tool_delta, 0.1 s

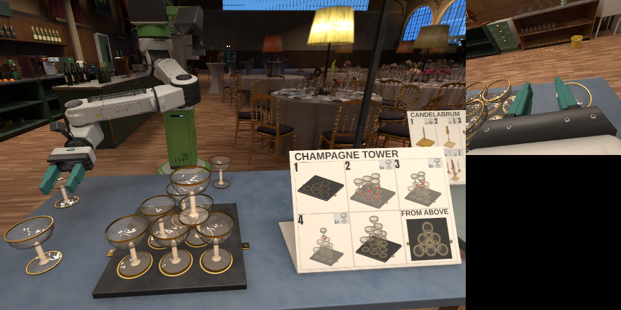R -425 283 488, 13 34 -93, -99 0 -14, 46. Base. Camera 487, 0 38 92, 100 1 0

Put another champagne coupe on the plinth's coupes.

R485505497496500501500 B500500500
